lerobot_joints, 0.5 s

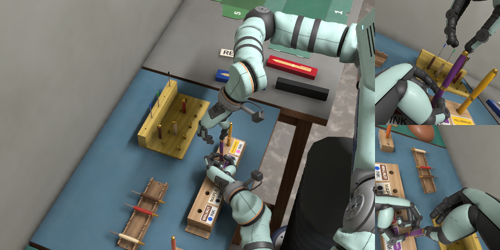R joints 91 32 -56 112 106 -119 107, 433 37 1005, -16 -7 -99, 89 43 -17, 15, tips 13 27 104, 18 54 105, 3 54 105. L joints 32 53 -50 131 3 -30 144, 419 21 916, 5 -97 -23, -100 -5 1, 3, tips 14 -28 90, 15 -50 92, 5 -37 54. Torso joints 204. Base. Camera 319 777 1999, 15 -60 -78, -97 -24 0
{"right_j1.pos": 91.2, "right_j2.pos": 32.2, "right_j3.pos": -55.6, "right_j4.pos": 111.7, "right_j5.pos": 106.1, "right_j6.pos": -118.6, "right_j7.pos": 106.9, "right_grip.pos": 18, "right_thumb_x.pos": 13.3, "right_thumb_y.pos": 26.6, "right_thumb_z.pos": 104.2, "right_index_x.pos": 17.7, "right_index_y.pos": 53.7, "right_index_z.pos": 105.1, "right_middle_x.pos": 2.9, "right_middle_y.pos": 54.3, "right_middle_z.pos": 105.3, "left_j1.pos": 31.9, "left_j2.pos": 53.0, "left_j3.pos": -50.5, "left_j4.pos": 130.8, "left_j5.pos": 3.3, "left_j6.pos": -30.4, "left_j7.pos": 144.5, "left_grip.pos": 4, "left_thumb_x.pos": 14.4, "left_thumb_y.pos": -27.9, "left_thumb_z.pos": 89.7, "left_index_x.pos": 15.4, "left_index_y.pos": -50.0, "left_index_z.pos": 92.4, "left_middle_x.pos": 5.3, "left_middle_y.pos": -37.4, "left_middle_z.pos": 54.2, "t1.pos": 204.2, "forward.pos": 0.0, "left.pos": 0.0, "turn_left.pos": 0.0}

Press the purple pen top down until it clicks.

{"right_j1.pos": 91.9, "right_j2.pos": 32.3, "right_j3.pos": -55.7, "right_j4.pos": 111.9, "right_j5.pos": 106.7, "right_j6.pos": -118.6, "right_j7.pos": 107.3, "right_grip.pos": 19, "right_thumb_x.pos": 13.3, "right_thumb_y.pos": 25.8, "right_thumb_z.pos": 105.2, "right_index_x.pos": 17.6, "right_index_y.pos": 53.3, "right_index_z.pos": 105.1, "right_middle_x.pos": 2.9, "right_middle_y.pos": 55.0, "right_middle_z.pos": 105.3, "left_j1.pos": 31.6, "left_j2.pos": 54.0, "left_j3.pos": -50.0, "left_j4.pos": 131.3, "left_j5.pos": 3.5, "left_j6.pos": -29.8, "left_j7.pos": 144.5, "left_grip.pos": 10, "left_thumb_x.pos": 14.3, "left_thumb_y.pos": -24.5, "left_thumb_z.pos": 90.7, "left_index_x.pos": 14.9, "left_index_y.pos": -54.0, "left_index_z.pos": 91.4, "left_middle_x.pos": 5.3, "left_middle_y.pos": -37.3, "left_middle_z.pos": 59.9, "t1.pos": 204.2, "forward.pos": 0.0, "left.pos": 0.1, "turn_left.pos": 0.0}
